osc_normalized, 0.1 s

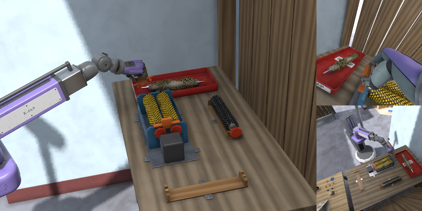R 774 35 181, 42 21 -88, 88 -32 34, 16, tips 15 21 122, 15 70 123, 7 33 70, -7 29 64, -17 31 57. Base. Camera -60 -1506 1042, 44 75 -50, 83 -55 -8

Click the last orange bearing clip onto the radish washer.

[0.030, -0.039, -0.011, 0.104, 0.038, -0.004, 0.99, 0.000, 0.000, 0.000, 0.000, 0.000, 0.000, 0.000, 0.000, 0.000, 0.000, 0.000, 0.000, 0.000, 0.000, 0.000, 0.000, 0.000, 0.000]
